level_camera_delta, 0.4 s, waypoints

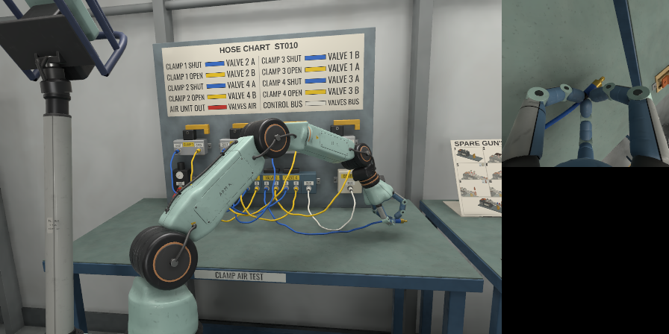R 444 411 1071, 50 87 0, 41 -24 -88, 8, tips 0 -11 132, 13 8 130, -8 6 132. Base. Camera 463, -1 19 98, 100 4 0

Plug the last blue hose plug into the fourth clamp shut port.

R479390525498452491492t500502499i499499500m504496497 B500500500
